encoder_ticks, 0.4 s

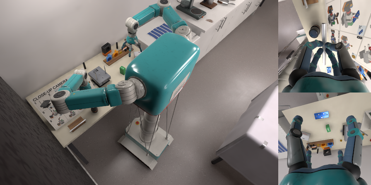R joints 79 53 -72 122 91 -87 58, 358 -159 1160, 0 0 -100, 89 46 0, 126, tips 0 -73 123, 72 0 123, 0 72 123, -72 0 123. L joints 62 59 -83 103 76 -69 -91, 418 280 989, 0 1 -100, 87 50 0, 11, tips 0 10 123, 14 0 124, 0 -14 124, -12 0 123. Torso joints 644. Base. Camera -280 623 2064, 32 -46 -83, -78 -62 4
2952,2653,1229,3438,3081,1056,2703,126,0,-73,123,72,0,123,0,72,123,-72,0,123,2751,2719,1101,3223,2909,1269,1015,11,0,10,123,14,0,124,0,-14,124,-12,0,123,644,0,0,2048

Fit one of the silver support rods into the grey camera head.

2953,2650,1228,3433,3082,1055,2700,126,0,-73,123,72,0,123,0,72,123,-72,0,123,2751,2718,1102,3217,2911,1270,1011,0,0,-14,105,-21,0,95,0,21,94,21,0,95,644,-17,4,1980
